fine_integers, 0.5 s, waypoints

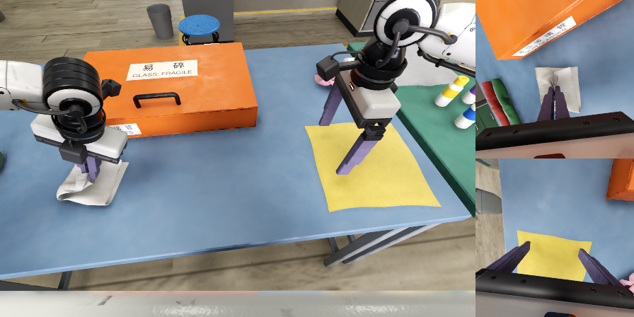R 451 -214 77, 0 0 -100, 100 5 0, 126. L 404 329 37, 5 42 -90, -9 -90 -43, 5. Base. Head 0 55. Camera 142 0 460, 57 0 -82, 0 -100 0
45130,-21354,7716,21651,22760,-27,12599,40438,32881,3671,-26976,1364,-441,465,0,0,0,-8,9591

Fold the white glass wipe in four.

45141,-21338,7743,21649,22764,-21,12599,40385,32117,2661,-26485,1348,-403,0,20,6,2,-2,9589
